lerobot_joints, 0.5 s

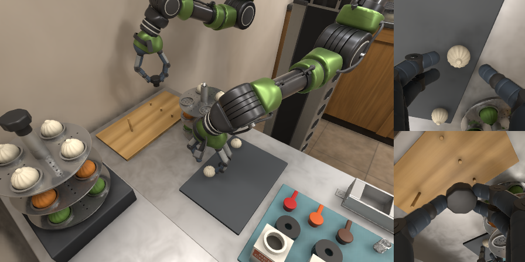R joints -1 5 109 -11 -75 -155, 557 -216 166, 4 10 -99, -93 38 0, 27, tips 0 -22 144, 12 23 146, -12 23 146. L joints -4 18 74 37 -76 112, 605 121 63, 0 0 -100, 37 -93 0, 46, tips 0 32 145, 12 -31 147, -12 -31 147. Torso joints 762. Base. Camera 876 417 575, -44 -57 -70, -77 64 -3
{"right_j1.pos": -1.4, "right_j2.pos": 5.2, "right_j3.pos": 109.0, "right_j4.pos": -11.0, "right_j5.pos": -75.0, "right_j6.pos": -155.1, "right_grip.pos": 22, "right_thumb_x.pos": 0.0, "right_thumb_y.pos": -21.6, "right_thumb_z.pos": 144.2, "right_index_x.pos": 11.5, "right_index_y.pos": 23.1, "right_index_z.pos": 146.0, "right_middle_x.pos": -11.5, "right_middle_y.pos": 22.6, "right_middle_z.pos": 146.1, "left_j1.pos": -3.9, "left_j2.pos": 18.3, "left_j3.pos": 74.3, "left_j4.pos": 36.8, "left_j5.pos": -75.8, "left_j6.pos": 111.8, "left_grip.pos": 37, "left_thumb_x.pos": 0.0, "left_thumb_y.pos": 32.3, "left_thumb_z.pos": 145.3, "left_index_x.pos": 11.5, "left_index_y.pos": -31.3, "left_index_z.pos": 146.5, "left_middle_x.pos": -11.5, "left_middle_y.pos": -31.1, "left_middle_z.pos": 146.8, "t1.pos": 761.6, "forward.pos": 0.0, "left.pos": 0.0, "turn_left.pos": 0.0}

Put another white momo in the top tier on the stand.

{"right_j1.pos": -1.4, "right_j2.pos": 5.2, "right_j3.pos": 109.0, "right_j4.pos": -10.9, "right_j5.pos": -75.0, "right_j6.pos": -155.1, "right_grip.pos": 10, "right_thumb_x.pos": 0.0, "right_thumb_y.pos": -4.6, "right_thumb_z.pos": 138.2, "right_index_x.pos": 11.5, "right_index_y.pos": 5.2, "right_index_z.pos": 140.0, "right_middle_x.pos": -11.5, "right_middle_y.pos": 6.6, "right_middle_z.pos": 141.2, "left_j1.pos": -3.9, "left_j2.pos": 18.9, "left_j3.pos": 68.2, "left_j4.pos": 37.7, "left_j5.pos": -71.2, "left_j6.pos": 108.4, "left_grip.pos": 17, "left_thumb_x.pos": 0.0, "left_thumb_y.pos": 21.5, "left_thumb_z.pos": 144.9, "left_index_x.pos": 11.5, "left_index_y.pos": -20.8, "left_index_z.pos": 146.1, "left_middle_x.pos": -11.5, "left_middle_y.pos": -20.3, "left_middle_z.pos": 146.4, "t1.pos": 761.6, "forward.pos": 0.0, "left.pos": -0.1, "turn_left.pos": 0.0}
